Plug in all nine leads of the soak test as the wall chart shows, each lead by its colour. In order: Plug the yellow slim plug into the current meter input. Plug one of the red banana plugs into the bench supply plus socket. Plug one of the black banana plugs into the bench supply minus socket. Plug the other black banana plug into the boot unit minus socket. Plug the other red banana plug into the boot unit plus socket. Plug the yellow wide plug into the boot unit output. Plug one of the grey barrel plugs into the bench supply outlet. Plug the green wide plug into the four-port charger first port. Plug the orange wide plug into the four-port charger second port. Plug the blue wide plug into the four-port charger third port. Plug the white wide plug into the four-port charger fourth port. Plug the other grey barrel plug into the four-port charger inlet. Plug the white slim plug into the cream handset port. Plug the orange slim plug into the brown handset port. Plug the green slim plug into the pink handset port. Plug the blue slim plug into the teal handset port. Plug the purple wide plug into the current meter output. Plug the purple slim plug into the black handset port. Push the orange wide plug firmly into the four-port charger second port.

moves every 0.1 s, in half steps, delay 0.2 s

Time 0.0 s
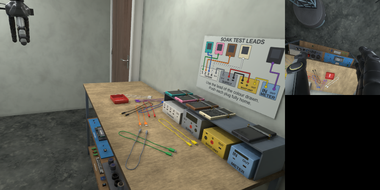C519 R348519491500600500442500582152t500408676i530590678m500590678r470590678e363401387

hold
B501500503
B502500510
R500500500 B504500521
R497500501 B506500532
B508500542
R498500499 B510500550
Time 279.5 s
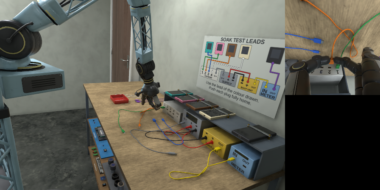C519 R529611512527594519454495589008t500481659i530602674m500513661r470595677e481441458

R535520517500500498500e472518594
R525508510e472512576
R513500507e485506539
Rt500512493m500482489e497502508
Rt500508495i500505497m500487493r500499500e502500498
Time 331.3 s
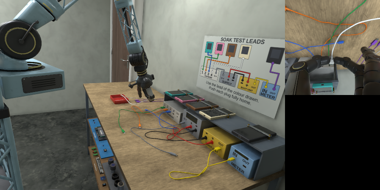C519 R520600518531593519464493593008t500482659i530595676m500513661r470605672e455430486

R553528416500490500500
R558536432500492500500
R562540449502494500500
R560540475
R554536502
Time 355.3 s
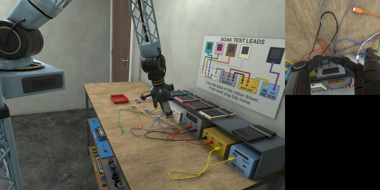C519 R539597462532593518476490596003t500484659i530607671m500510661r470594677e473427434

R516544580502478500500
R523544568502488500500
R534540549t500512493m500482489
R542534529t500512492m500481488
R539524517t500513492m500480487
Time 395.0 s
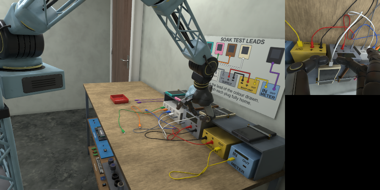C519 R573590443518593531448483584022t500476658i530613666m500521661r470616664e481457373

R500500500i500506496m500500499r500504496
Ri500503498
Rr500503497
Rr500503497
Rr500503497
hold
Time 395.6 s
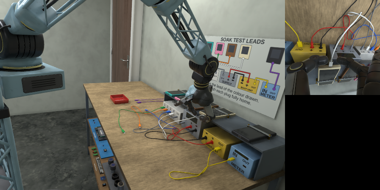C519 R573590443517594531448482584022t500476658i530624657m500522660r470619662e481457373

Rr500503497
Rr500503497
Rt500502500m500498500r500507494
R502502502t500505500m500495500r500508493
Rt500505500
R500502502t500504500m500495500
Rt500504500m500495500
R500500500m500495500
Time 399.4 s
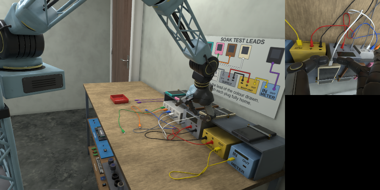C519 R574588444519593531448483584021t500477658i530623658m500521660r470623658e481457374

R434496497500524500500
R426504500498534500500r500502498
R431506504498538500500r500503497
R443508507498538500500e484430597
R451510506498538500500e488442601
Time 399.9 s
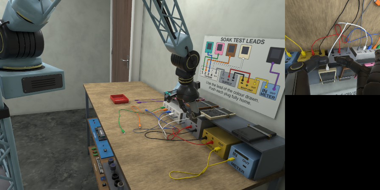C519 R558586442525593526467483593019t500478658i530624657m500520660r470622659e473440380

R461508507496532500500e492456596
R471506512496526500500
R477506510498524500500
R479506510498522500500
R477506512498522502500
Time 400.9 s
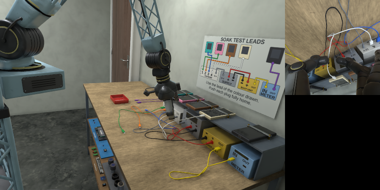C519 R542591447534594509515485598019t500478658i530624657m500520660r470622659e469422428

R484508519496524500500
R484510521496528502500
R484510523496528502500
R484510521498528500500
R482510525498532500500
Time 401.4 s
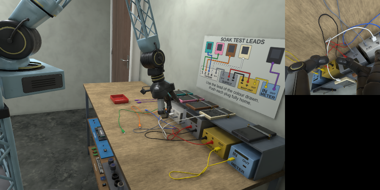C519 R538593451534594500538487592019t500478658i530624657m500520660r470622659e466422449

R478512528496538500500
R477514532496542502500e476522598
R475518538496548502500e476526592
R471520538496556502500
R468522546496558504500
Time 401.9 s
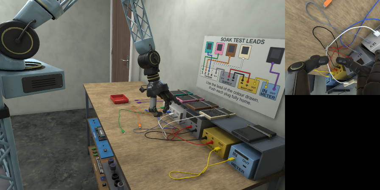C519 R532596459531594486569488571019t500478658i530624657m500520660r470622659e460427475

R466520547496558504500
R466522545496558504500
R462524549498556504500
R458526553498556504500
R454526552498556504500
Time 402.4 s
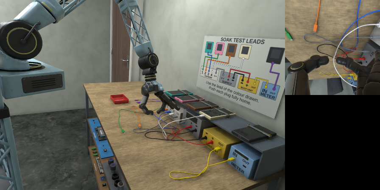C519 R524601469518594471595492531019t500478658i530624657m500520660r470622659e456434491

R450526552500552504500
R448526546500544502500
R455520536500532502500
R462516527500520502500
R477508516
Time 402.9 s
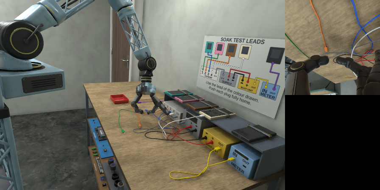C519 R511608481501594466599494486019t500478658i530624657m500520660r470622659e452442504

R492504505502504502500
hold
R500500498500500500500
hold
hold
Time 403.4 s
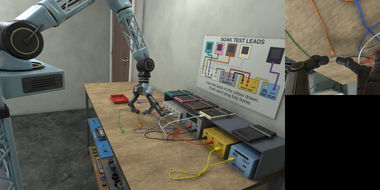C519 R507610484497594466598495479019t500478658i530624657m500520660r470622659e451444507

hold
hold
R500500500
hold
hold
R499512492500494498500
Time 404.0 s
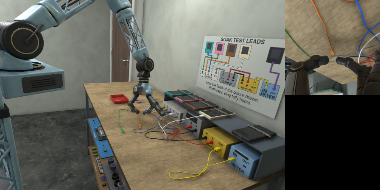C519 R506610484498594466598495479019t500478658i530624657m500520660r470622659e450444507

R497522486498486496500
R493530481499480492500
R495532482499476488500
R495532484499480490500
R497532488500484494500
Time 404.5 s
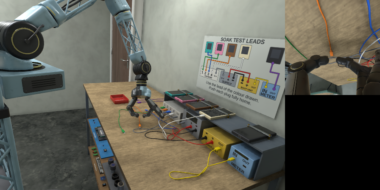C519 R506615481505594465599491490019t500478658i530624657m500520660r470622659e450446509

R499532492500492496500
R500528496
R500522500
R500516500
R500508500
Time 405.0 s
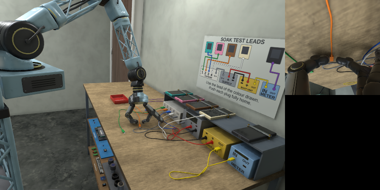C519 R506623479513593466599486499019t500478658i530624657m500520660r470622659e450453514

hold
Rt500499501
hold
Rt500499502
hold
Rt500498502
Rt500498502
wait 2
R502504500500502500500t500502501m500496500r500503497
R504504500500506500500t500504501m500495500
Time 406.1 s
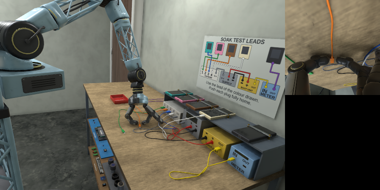C519 R506624479512593466599487499018t500479657i530624657m500520660r470622659e451454514

Rm500495500
Rt500503501m500495500r500503497
Rt500503501m500495500
Rt500503501m500495500
Rt500503501m500495500
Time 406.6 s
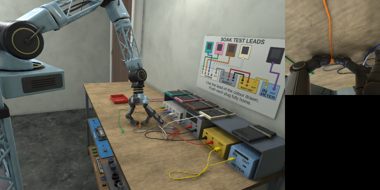C519 R506624479511593466599487497007t500483657i530624657m500514660r470621660e452454514

Rt500500499i500499501m500497498r500503497
Rt500503498i500497503m500493496r500501499
Rt500505498i500493506m500490495r500496503
Rt500505498i500492506r500493505
Ri500492506r500493505
R500500504i500492506r500496503
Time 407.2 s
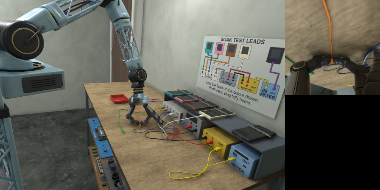C519 R506624479511593466599487497005t500483657i530620660m500512661r470616665e451454514

R501496510i500492505
R501488514i500492505r500501499
R501478514t500504498i500492505m500493496
R499472512t500503499i500494504m500495498r500502498
R499474510i500496503r500507495
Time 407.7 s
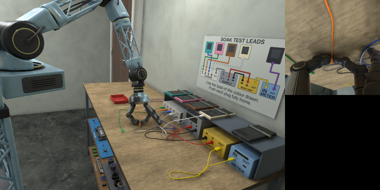C519 R506622481512593466599487497004t500483658i530609668m500511661r470607671e450453515

R500484506r500509494
Ri500500501r500509494
Ri500501499m500495497r500507495
hold
R500496500t500504498i500502499m500494497
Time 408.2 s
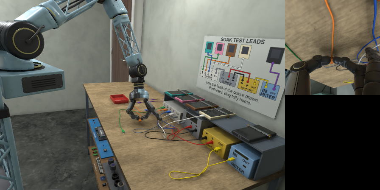C519 R506618483511593466599487497004t500483659i530605671m500511661r470613667e447449514

R500480498t500506497i500499501m500491495r500500499
R501460492t500507496i500494503m500490494r500498501
R500448478500496500500r500498501
R499448464500490500500i500493503
R500452448500478500500i500495503r500502499
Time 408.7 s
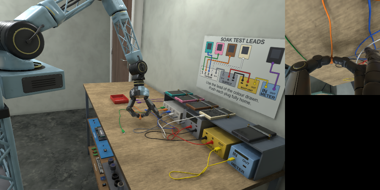C519 R506612482512593466599487497004t500483659i530602672m500511661r470607671e446446512

R503456438500466500500i500496502m500489494
R507456434500454502500t500509495i500497502m500487492
R513454437500446502500t500510494m500485491
R521452441500444502500t500511494m500484490
R524454450498442502500t500512493i500499500m500482489
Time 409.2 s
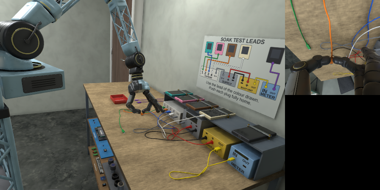C519 R508599466522594472594487531004t500483659i530596676m500510661r470607671e444429497

R527456458498442502500t500513492m500480487
R527458462500444502500
R527462468500450502500
R526468472500454500500
R522472478500460500500
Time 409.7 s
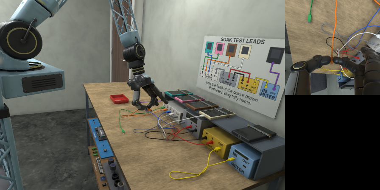C519 R514588456531594484570489571004t500483659i530595676m500510661r470607671e446419480

R517476483500468502500
R517480485500472502500
R517482487500474500500
R517482487502474500500
R517484489502476502500
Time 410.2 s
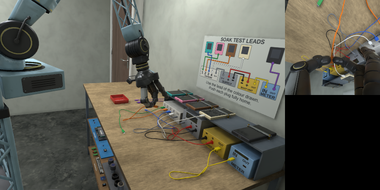C519 R520581451534594495541490591004t500483659i530595676m500510661r470607671e448411457

R519484489500478502500
R519486491500478500500
R516488495502478500500
R517488491502478500500e508498424
R521488492500478502500e508500426
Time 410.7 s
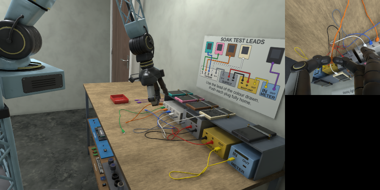C519 R525577449533594502522491597004t500483659i530595676m500510661r470607671e450409438

R524490500500476502500e512506427
R528492502500474500500e516510427
R530492500502472500500e516512429
R532494505502470500500e520518431
R542504522500460500500e536534427
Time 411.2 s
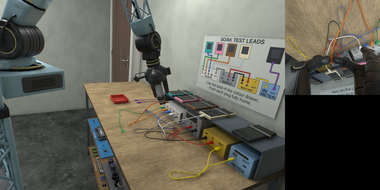C519 R531575449531595509499491600004t500483659i530595676m500510661r470607671e453410421

R553518536498452502500e555552418
R559528543500452502500e564564425
R554532547502458500500e565568441
R551532544502468500500e559562467
R549532540500480500500e553556490
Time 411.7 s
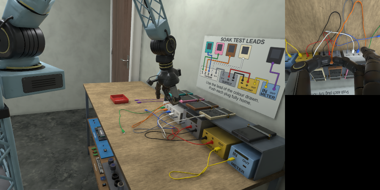C519 R543578457525595518464492593004t500483659i530595676m500510661r470607671e463420406

R551534534e548550506
R550536528500498498500i500499500m500482489e545546514
R542530522t500511493m500485491e537536515
R533520515t500512493m500483490e525524512
R517508507t500513492i500501500m500482489e511512509
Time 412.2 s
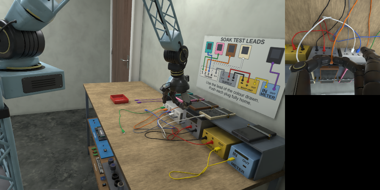C519 R557588466523595521453492588004t500483659i530594676m500510661r470607671e479437404

R506502502e504504504
Rt500509495i500499501m500487493r500499500e500498502
Rt500507496m500490495
R500500500i500499500r500501499
hold
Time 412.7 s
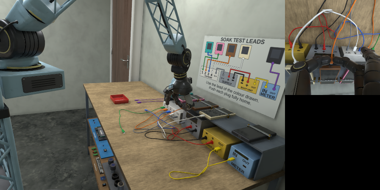C519 R559589467523595521453492588004t500483659i530594677m500511661r470603673e481438404

Ri500501500m500490494
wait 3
R506494502
R512492503
R514494503
R512500505
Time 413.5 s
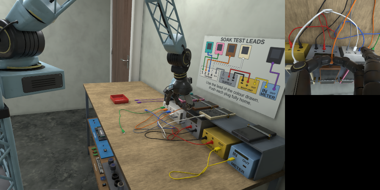C519 R560588468523595521453492588004t500483659i530594677m500511661r470602674e481439404

R508502505
hold
hold
hold
hold
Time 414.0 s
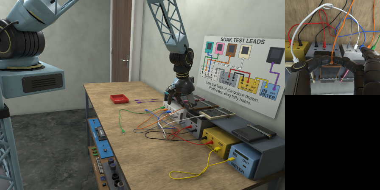C519 R562588468523595521453492588004t500483659i530594677m500511661r470602674e482440405

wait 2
R502500500t500508495i500500499m500488493
R504500502m500487492
R504500502t500509494
R504502502i500501500
hold
R504502502
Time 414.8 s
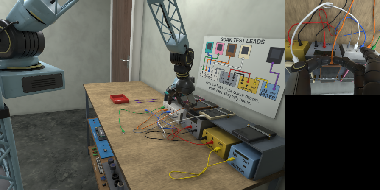C519 R563588469523595521453492588004t500483659i530594676m500511661r470602674e482440405

R506500502
R508500503m500486491
Rt500511493m500483489
Rt500512492m500481488
Rt500514491m500479486
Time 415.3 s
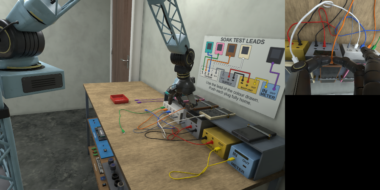C519 R564589469523595521453492588004t500484659i530595676m500511661r470602674e483441405

Rt500515490m500477484
Rt500517489m500474482
hold
hold
hold
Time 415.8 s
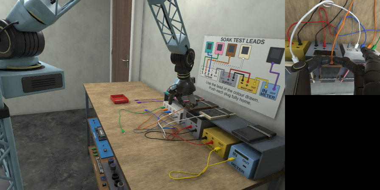C519 R564589469523595521453492588004t500484659i530595676m500511661r470602674e483441405

hold
R504498502500498500500
R506498502
R508498505
R510498505500500500500
R510500505
hold
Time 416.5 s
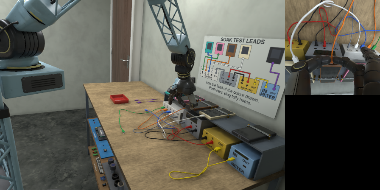C519 R564588469523595521452492588004t500484659i530595676m500511661r470602674e483441404

hold
R502500504
hold
R500500506
hold
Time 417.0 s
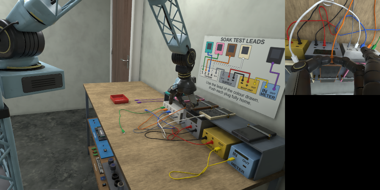C519 R565588469523595521452492588004t500484659i530595676m500511661r470602674e483442404

hold
R500500504t500509495m500486492r500501500
R500500502t500500499m500499500
R500500500t500499500m500501500
R498500498t500499500
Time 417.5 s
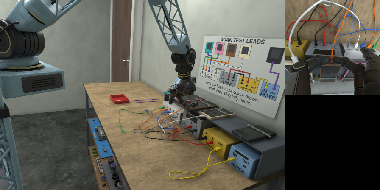C519 R565588469523595521453492588004t500483659i530595676m500510661r470603673e483442405

R492502495504496502500t500499500m500502500r500498501
R486502495510494505500t500498500i500502499m500502500r500499500
R487508493514492505500t500495500i500509496m500506500r500506496
R490510495512492505500t500493499i500518490m500509499r500515490
Rt500494499i500519489m500509499r500516489
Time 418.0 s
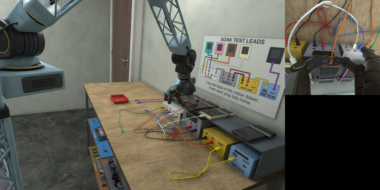C519 R563589469520594526450487586007t500482659i530596676m500512662r470602674e483443400

R498502500504498502500t500497499i500516489m500505499r500513490
Ri500512491r500509492
Ri500505496r500506494
Ri500505496r500504496
Rt500501500i500504496
